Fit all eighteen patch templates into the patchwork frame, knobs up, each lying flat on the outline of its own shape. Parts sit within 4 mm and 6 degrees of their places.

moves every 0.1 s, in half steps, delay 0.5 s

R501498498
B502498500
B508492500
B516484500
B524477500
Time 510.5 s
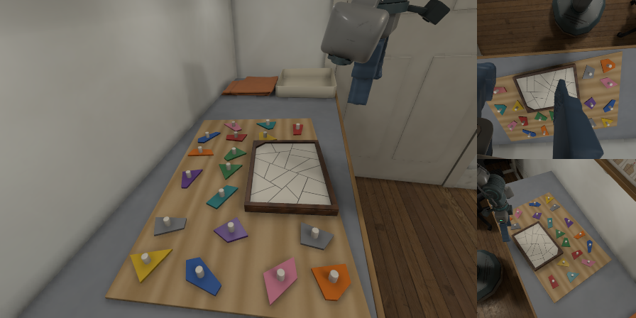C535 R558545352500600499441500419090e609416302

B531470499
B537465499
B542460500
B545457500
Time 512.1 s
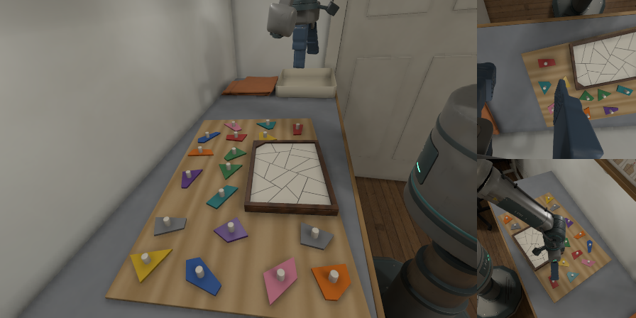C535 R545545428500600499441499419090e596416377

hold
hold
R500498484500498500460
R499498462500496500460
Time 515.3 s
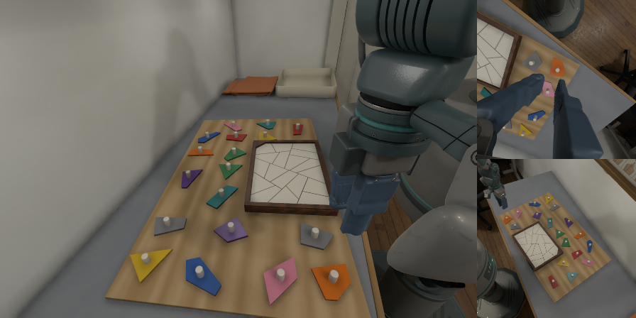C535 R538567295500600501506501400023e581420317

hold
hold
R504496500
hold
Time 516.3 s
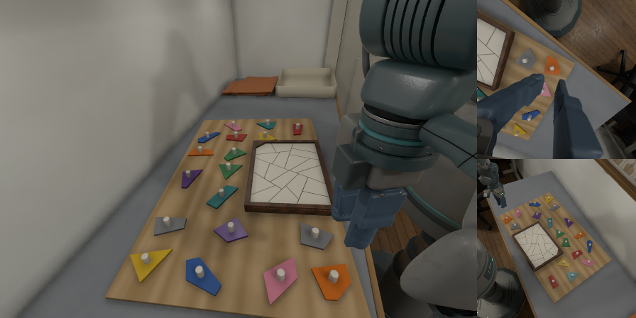C535 R538568293501600500507500400023e581420317

R502550501e493550496
R502548501e495548497
R503542499e498546496
R504536500e501542498
R503536502e500542500
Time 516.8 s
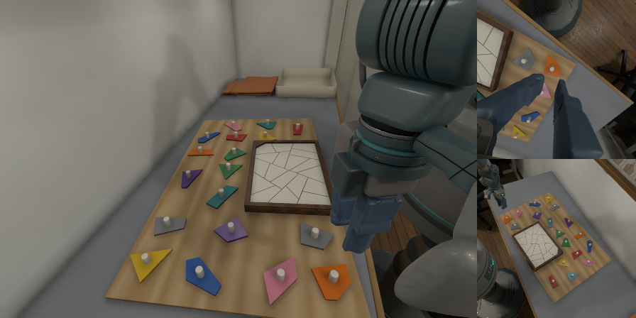C535 R538573293501600500507500400023e580426316

R502534501e502540501
R502524501e508534502
R503508499
hold
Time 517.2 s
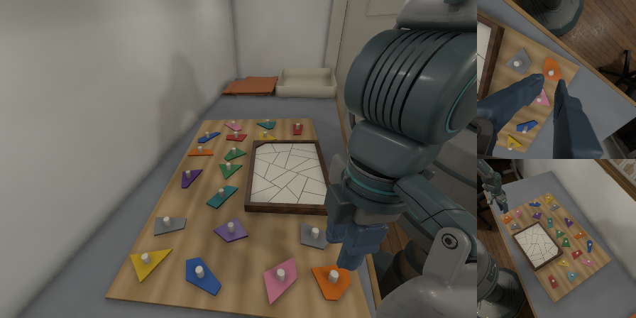C535 R538583293501600500507500400023e580436316

hold
hold
hold
R504524505502500501500
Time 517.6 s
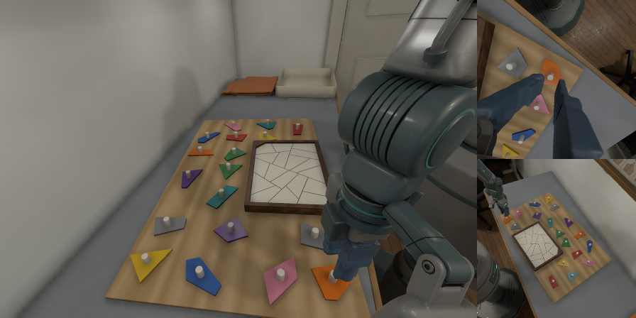C535 R538590293501600500507500400023e581442317

R506548510
R505552508502500501500
R504540505
R505528503
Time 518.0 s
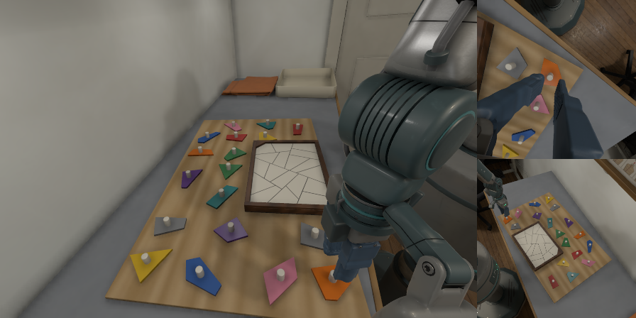C535 R538590293501600500507500400023e581442317

R502518504
R502508504
hold
R502498501
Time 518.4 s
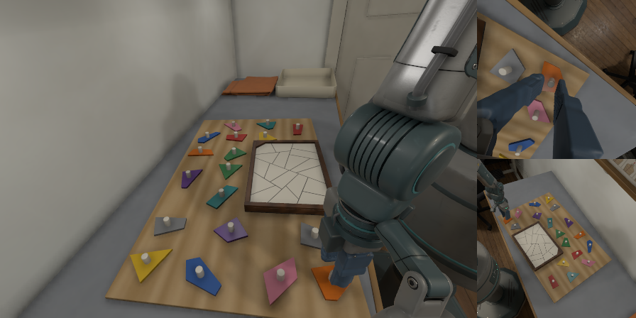C535 R539599295500600501507501400023e574448313

R502498501500500500486
hold
hold
hold
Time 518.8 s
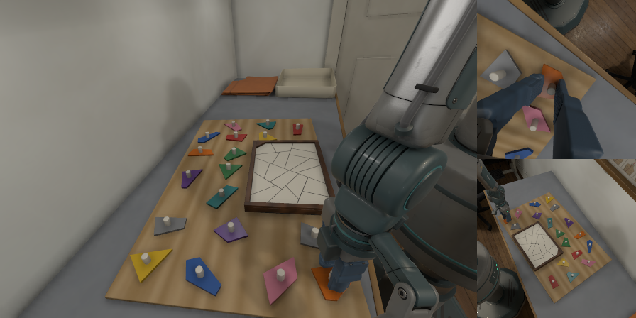C535 R539603295500600501507501400023e572450313

hold
R502500501500502500496
hold
hold
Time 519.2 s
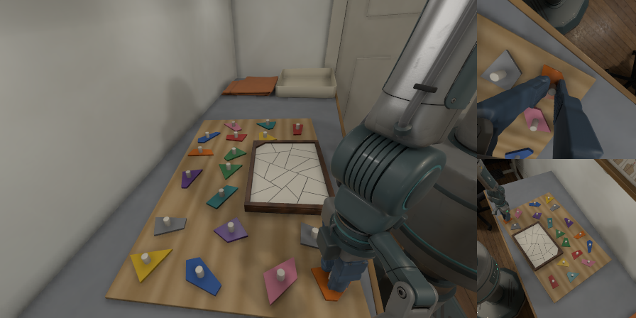C535 R539603295500600501507501400013e572450313

R502480501
R502462501
R502446508502506501504
R499442521502516501500
R496454542500534500500
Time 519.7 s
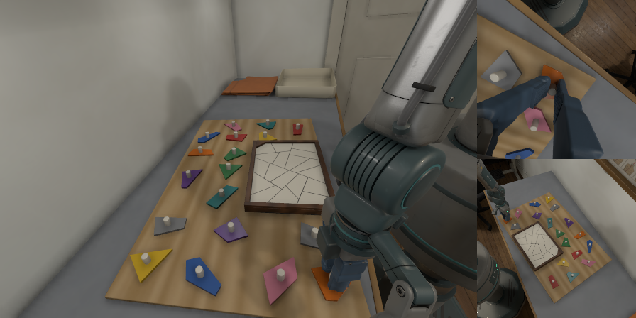C535 R539603295500600501506500400012e572450313

R491474562500554500500
R487488581500570500500
R485494591502580501500
R487496597503584502500
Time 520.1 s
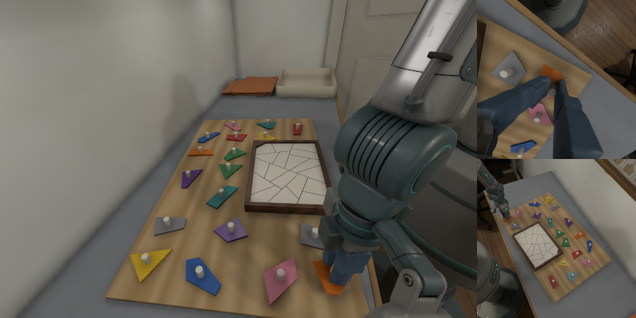C535 R539594297500600501503501400012e579443317

R486498599503584502500
R484498598502584504500
R484498598502584504500
R484498598502584501500
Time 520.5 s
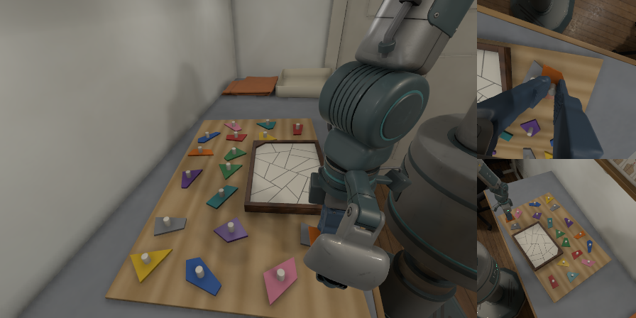C535 R536589311501600500460501409012e579441328

R484498598502586501500
R484496598503586502500
R484496598503584502500
R483498599502584504500
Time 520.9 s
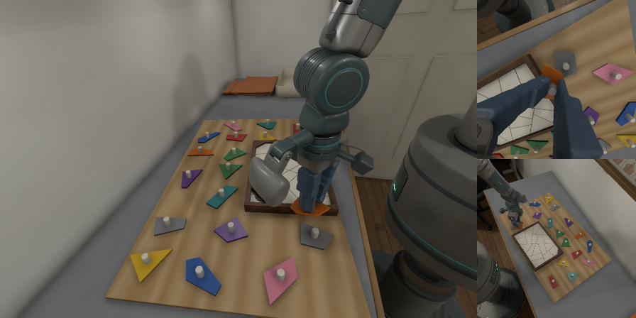C535 R532589332500600501413500451012e577440339

R480498600502584504500
R483496599503584502500
R484496598503586502500
R481496598502586504500
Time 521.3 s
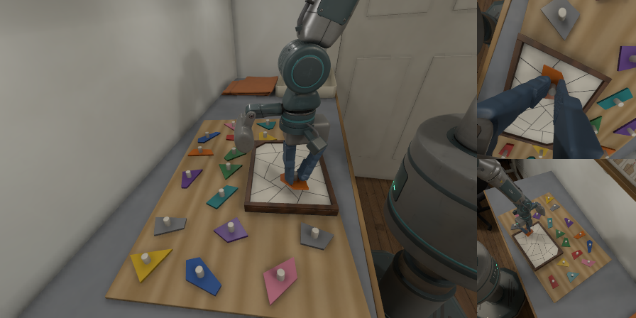C535 R528589354500600501401500514012e576441350

R482498596502582504500
R486498587503572502500
R488498572503560502500
R490502548502542501500
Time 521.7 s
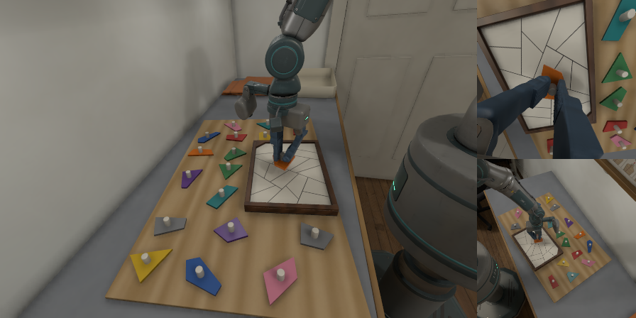C535 R524589375500600502430499571012e574444362

R495508525502522501500
R499522509502508501500
R501532503
R500522500
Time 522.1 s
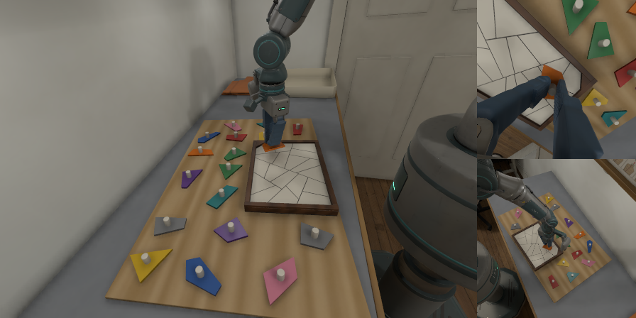C535 R520589395500600503481497598012e573447371

hold
hold
hold
R496502500498502499500
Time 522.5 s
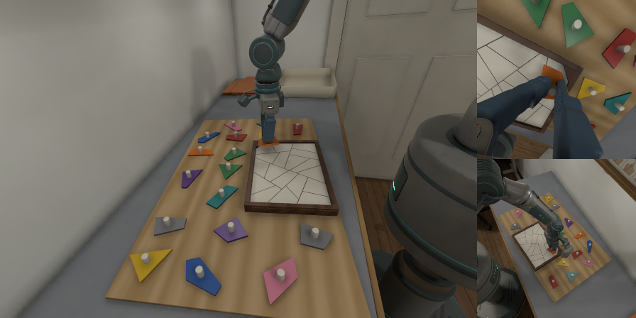C535 R519593400500600503496497600012e570451374

R490506501
R493510500
R498512499
R499508502500500500500
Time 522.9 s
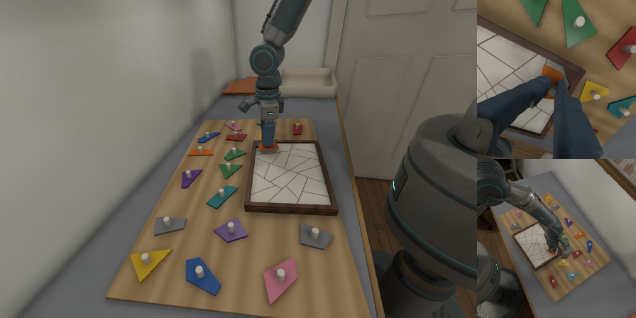C535 R519595400500600504496496600012e570451374

R498502503
R498500503
R499500502500500500510
R500500500500500500506
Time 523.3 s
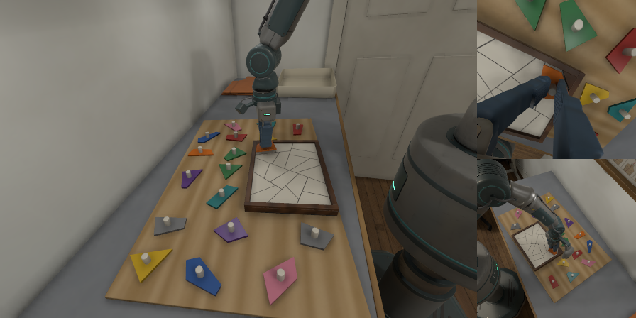C535 R517597400500600503497497600012e567454375

hold
hold
hold
hold
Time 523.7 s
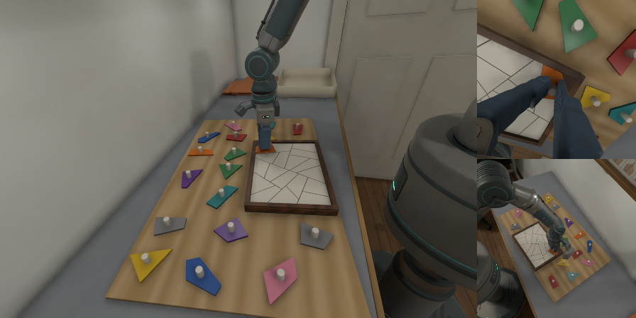C535 R517598400501600502497498600012e566455375

hold
hold
R503476502
R502456504
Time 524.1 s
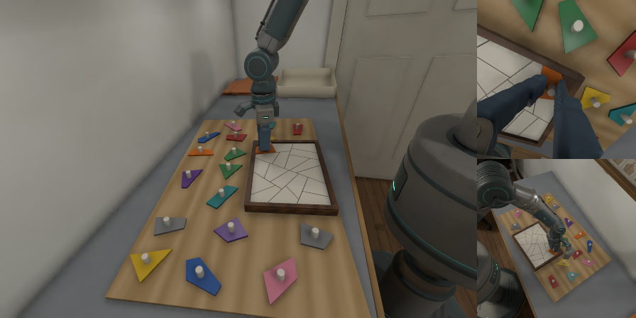C535 R516599400501600503497498600018e566455376

R500458504
R493472508498500499505
R479486524
R465494544497498501500
R453498560
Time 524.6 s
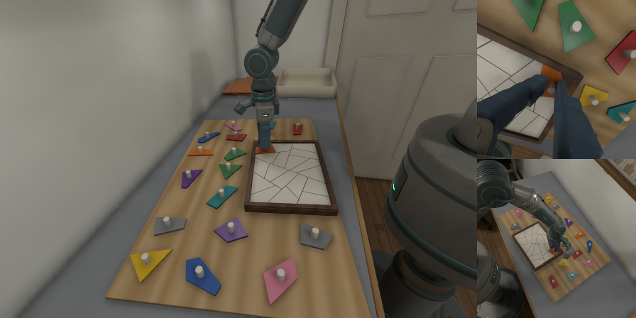C535 R516594401501600503497497600018e569452375

R445496570500498500500
R441496572500496500500
R441498572
R450508561499498502500
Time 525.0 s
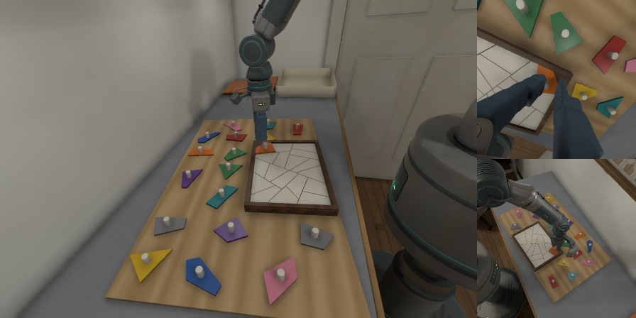C535 R512591406501600501496499600023e568454377

R463518548
R476520532
R484518519
R493510508
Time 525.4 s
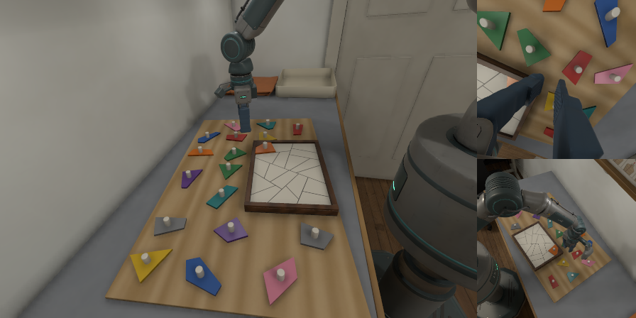C535 R499591422501600500494500600023e562464385

hold
hold
hold
R502516497500498500500
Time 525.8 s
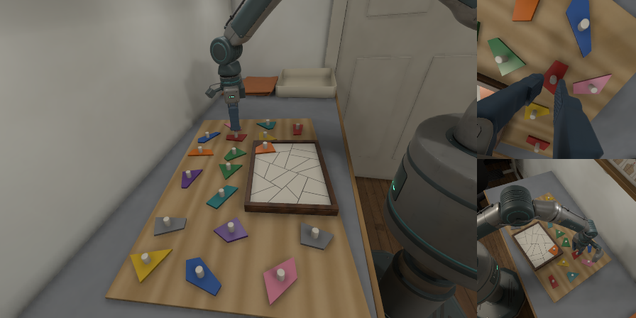C535 R492595429501600499494501600023e558473390

R502536497
R503536495
R501522494500500500485
R501506494
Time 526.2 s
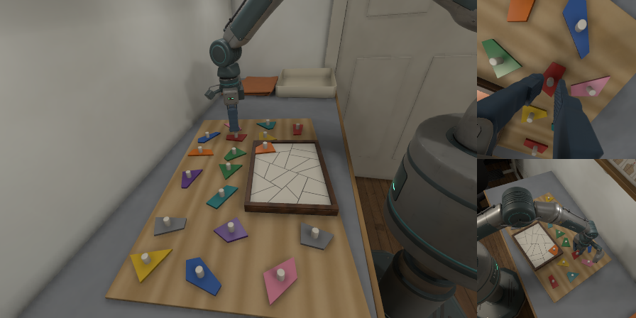C535 R492596430501600500494500600023e558474390

hold
R503498499
hold
hold
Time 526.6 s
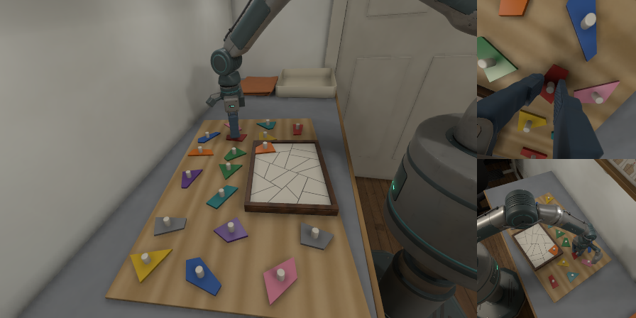C535 R492603429501600499493501600023e556477391

R503494499
R503480499
R503462499
R505446491499494502500
R511440481498484499500
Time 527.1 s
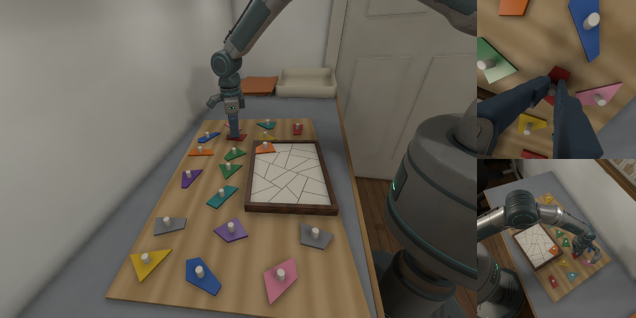C535 R492603429501600499493501600012e556477391

R521452464498466499500
R530472446500448500500
R539488430500432500500
R545494420498422499500
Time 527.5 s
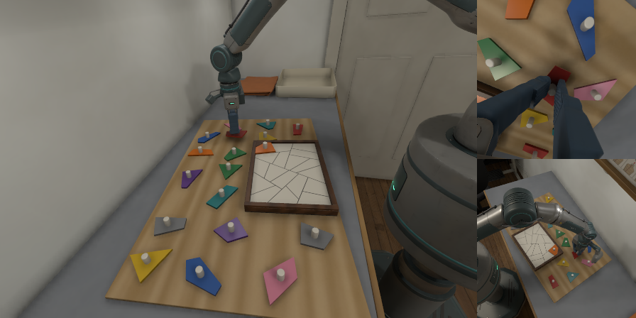C535 R492596428501600499491501600012e558473389

R548498415497420501500
R548498415497418501500
R550498416497418501500
R547498416497418501500
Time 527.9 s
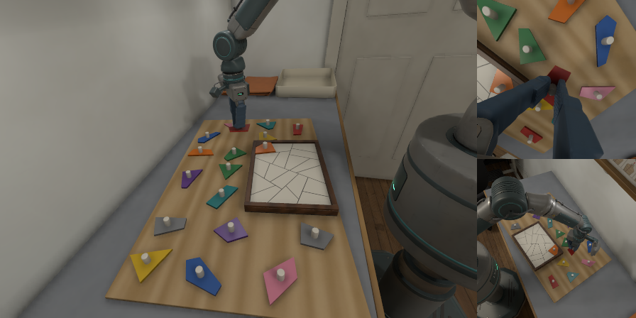C535 R498590417501600500455501589012e563462383

R547498416497418501500
R549498417498418499500
R549498417500418500500
R548496419499418502500
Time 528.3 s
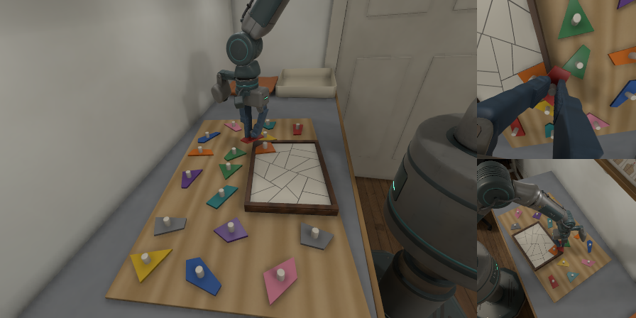C535 R508590399501600499411501546012e567453373

R548496419497418501500
R548498419497418501500
R548500419497418501500
R548498419497418501500
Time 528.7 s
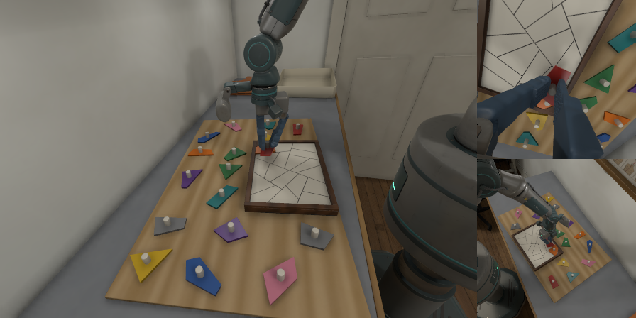C535 R519590381501600499401500485012e572446364

R548498419497418501500
R545498420497420501500
R540498428497430501500
R532498442497442501500
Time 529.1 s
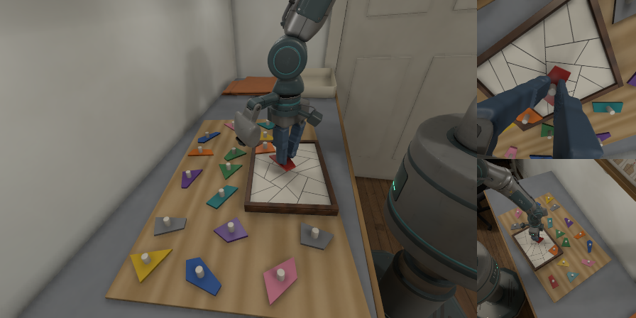C535 R529589363500600499429499430012e576441355

R522502462497460501500
R512508479497478501500
R507522492
R503532499
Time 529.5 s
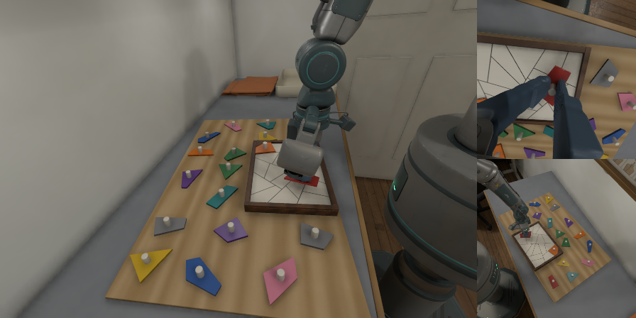C535 R539589344500600498486498401012e580438346

R502522501
hold
R503496499
hold
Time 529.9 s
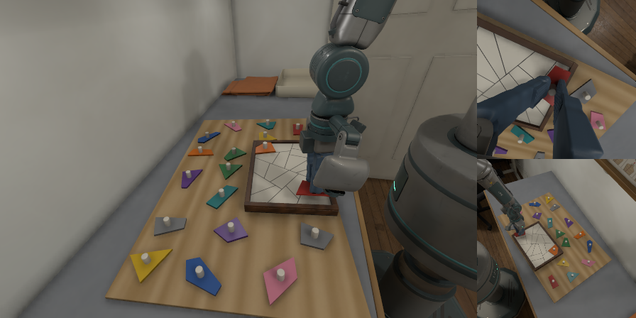C535 R541592340500600497501497400012e579439343

R502500501
R502508501500498500500
R503514499502498501500
R504510498
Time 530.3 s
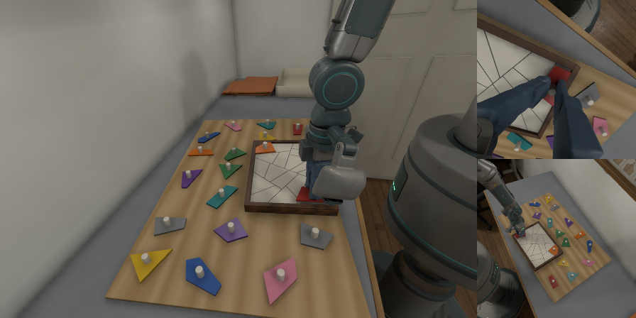C535 R541595340500600497500497400012e576441343

R505502496
R506498497
R505500499500500500510
R503500499500500500507
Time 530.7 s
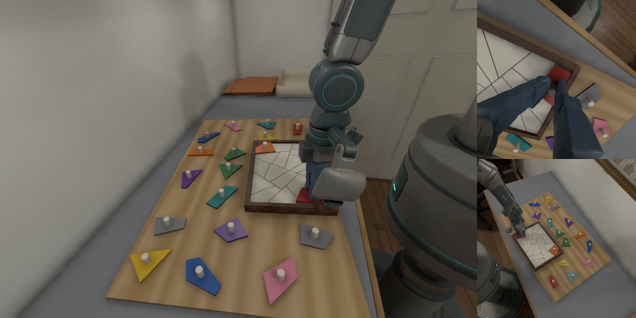C535 R541597340500600497501497400012e574442343

hold
hold
hold
hold
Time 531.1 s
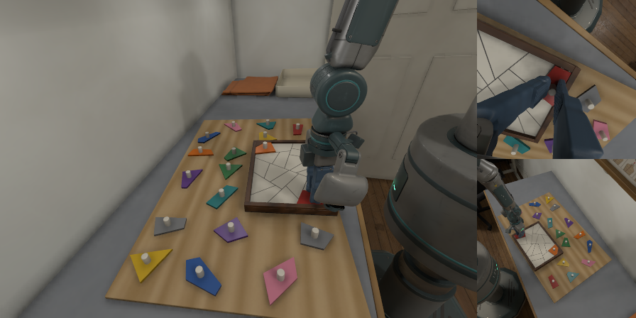C535 R542598340500600498501498400015e573443342

R503476499
R504458498
R503460495
R499474490500502500504
R493486473503504499500
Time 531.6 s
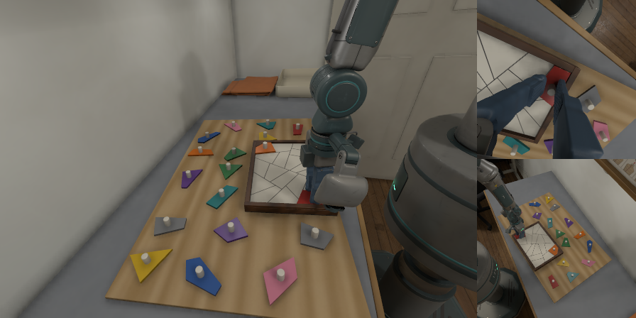C535 R542598340500600497501497400019e573443342

R490494454503508499500
R488498435502510501500
R486500426500510500500
R486508434500510500500
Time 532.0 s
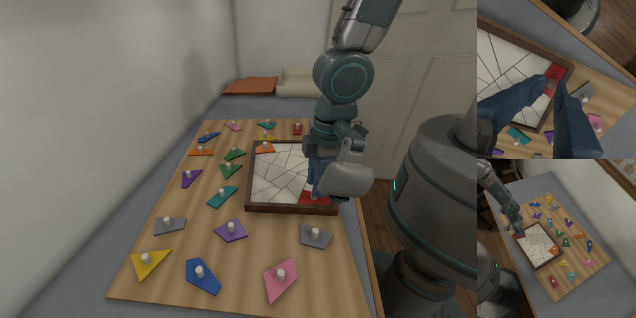C535 R542591338500600497501497400022e580438342

R487518448500508500500
R493522465500506500500
R499518478
R501510491
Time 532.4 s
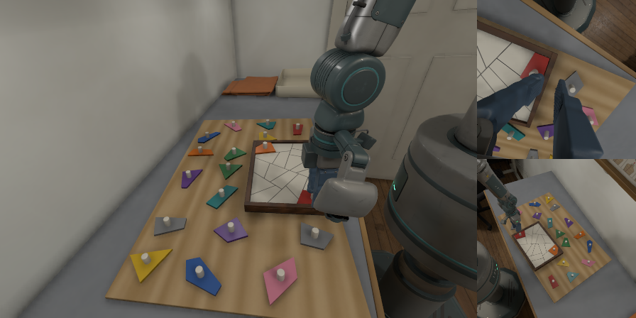C535 R539591325500600500494500400023e579439334

hold
hold
R503496499
hold
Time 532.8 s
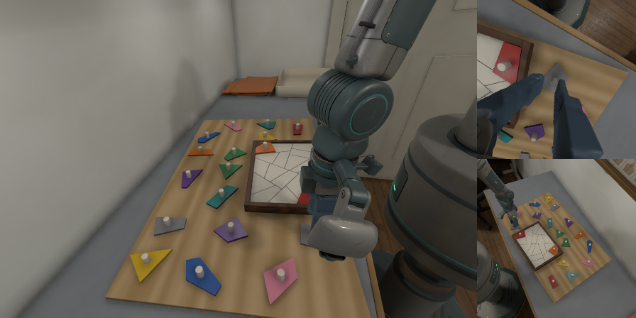C535 R537596317501600501489501401023e575443328

hold
R502516501
R502532501
R502532504
R504520505
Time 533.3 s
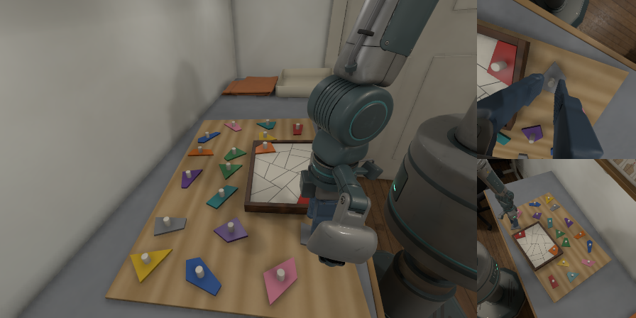C535 R536596316500600500490500401023e575444327

R504508505
hold
hold
R503498499500500500485
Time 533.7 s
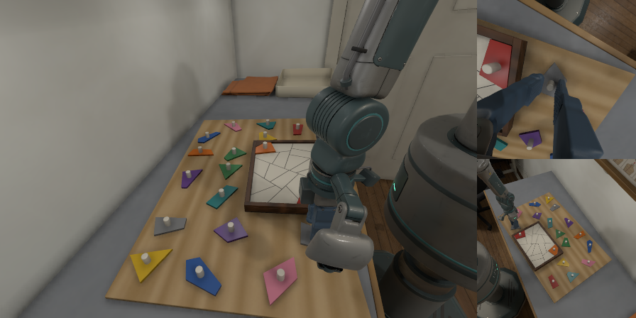C535 R536601317500600500490500401023e570447326

hold
hold
hold
hold
hold
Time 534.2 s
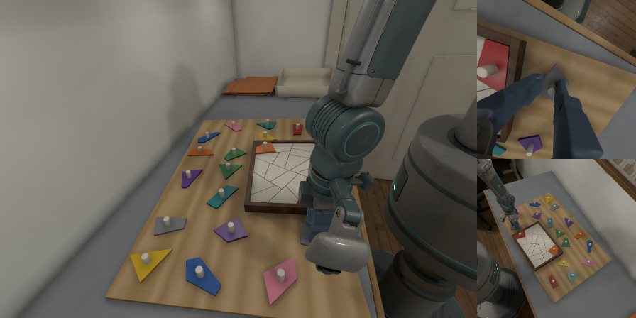C535 R537603317500600500490500401023e569448326

R502494501
R502480501
R503462502
R504448509
R501442522500498500500
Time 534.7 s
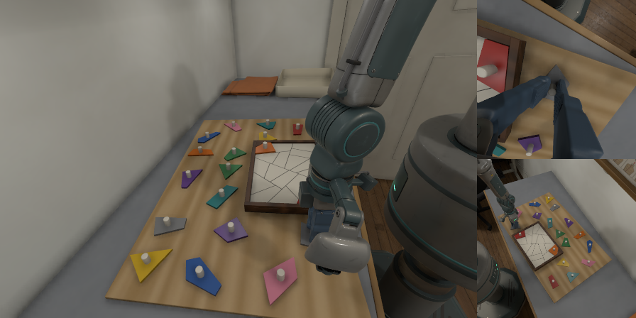C535 R537603317500600500490500401012e569448326

R500456547500494500500
R500474570500490500500
R498488590498488499500
R497494603500486500500
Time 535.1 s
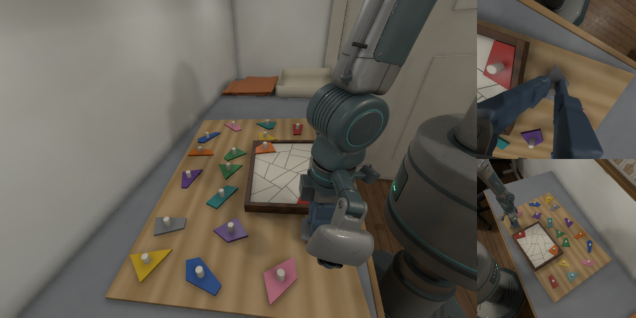C535 R537596318500600500490500401012e575443328

R499498608502484501500
R499498611502484501500
R498498610503484499500
R498498610503484499500
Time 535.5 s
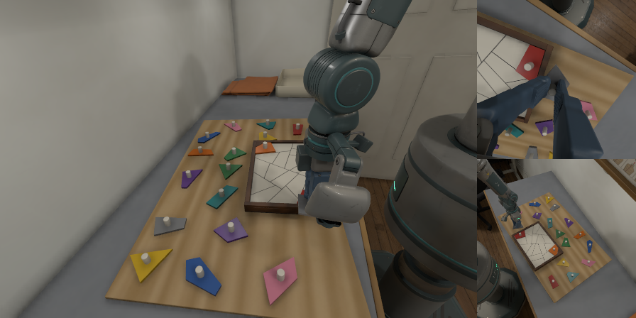C535 R536589335500600498498498400012e579439338

R498498610502486501500
R498498610502486501500
R499498611501484498500
R499498608501484498500
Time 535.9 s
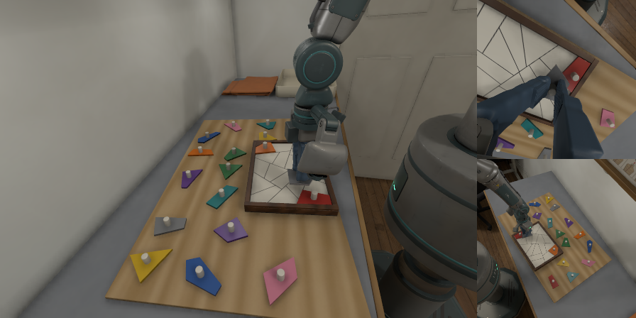C535 R535589356500600497509497400012e579439352

R498498597502486501500
R499498581502490501500
R499502553503492499500
R500510528
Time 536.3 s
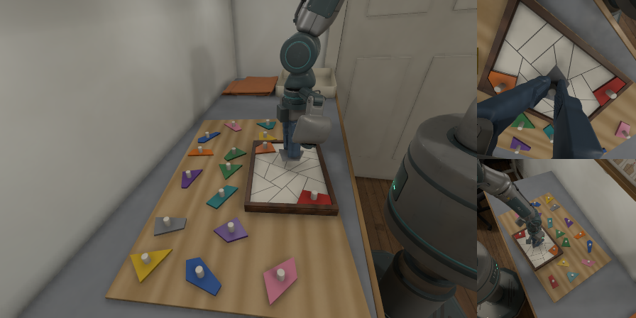C535 R534589379501600496520496402012e579442365

R499524509
R499532502
R501522498
hold
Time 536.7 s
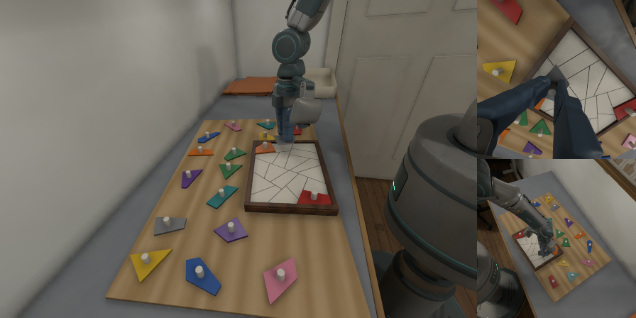C535 R534590397501600496529496404012e579444374

hold
hold
R501508498
R500516500497498501500
